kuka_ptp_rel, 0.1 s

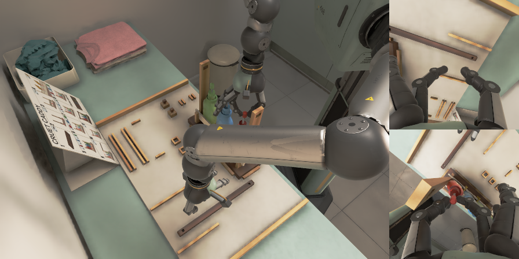R joints 110 -4 -104 106 -58 8 -144, 384 162 279, 3 23 -97, 97 -24 -2, 10, tips 0 -17 144, 23 87 140, 0 11 147, -23 88 140. L joints 99 52 -124 88 -64 7 -8, 540 391 145, -2 0 -100, 69 72 -1, 25, tips 0 23 145, 23 -102 129, 0 -20 147, -23 -102 129. Torso joints 843. Base. Camera 569 718 949, -3 -60 -80, -100 7 -1

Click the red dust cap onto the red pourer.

R: PTP_REL {A1 -0.20, A2 -0.15, A3 -0.17, A4 -0.11, A5 0.10, A6 -0.21, A7 -0.03}
R: GRIP(0.0)
L: GRIP(25.1)
